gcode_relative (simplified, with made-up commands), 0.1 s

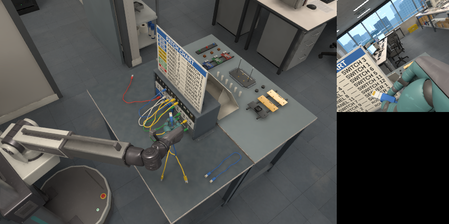R 546 -592 503, 60 74 -31, 78 -63 -1, 0, tips 16 35 123, 16 59 122, 7 32 70, -8 28 64, -17 31 56. Base. Camera 76 -991 1400, 44 40 -80, 67 -75 0

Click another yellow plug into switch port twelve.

G4 P0
